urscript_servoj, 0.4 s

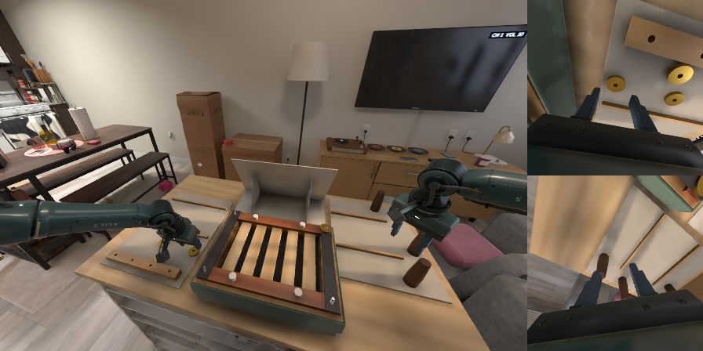R joints 116 68 -123 108 -93 80 -83, 438 -382 191, 7 -14 -99, 86 51 -1, 50. L joints 92 49 -122 95 -104 46 -139, 521 261 55, 29 -7 -95, 23 97 0, 52. Torso joints 410. Base. Camera 119 1 581, 86 1 -52, 1 -100 0
servoj([2.0233, 1.1900, -2.1510, 1.8773, -1.6174, 1.3967, -1.4507]) # right
rq_move(139) # right
servoj([1.6109, 0.8501, -2.1213, 1.6643, -1.8226, 0.8088, -2.4186]) # left
rq_move(134) # left
set_torso([0.410])
set_base([0.000, 0.000, 0.0000])

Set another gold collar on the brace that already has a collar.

servoj([1.5389, 0.8137, -2.1271, 1.6076, -1.8637, 0.7535, -2.3970]) # left
set_base([0.000, 0.000, -0.0001])
